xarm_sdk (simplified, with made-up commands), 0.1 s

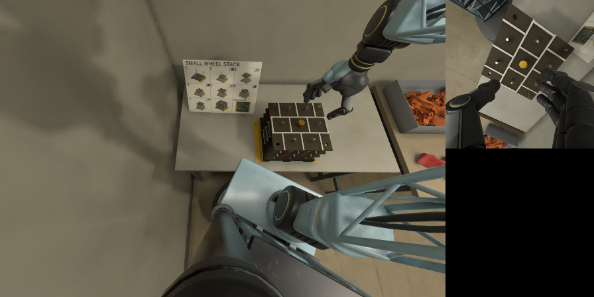R 481 42 364, -2 -5 -100, 59 81 -5, 79, tips 0 -52 176, 30 50 178, 0 50 178, -30 50 178. Base. Camera -13 228 868, 29 15 -94, 45 -89 0
arm.set_servo_cartesian([481.1, 42.3, 364.2, -177.0, 0.4, 144.1])
arm.set_gripper_position(443)
arm.move_thumb(0.0, -52.5, 176.1)
arm.move_index(30.3, 50.0, 178.1)
arm.move_middle(0.0, 50.3, 178.5)
arm.move_ring(-30.3, 50.0, 178.0)
base.move(0.0, 0.0, 0.0)

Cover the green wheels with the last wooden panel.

finish()
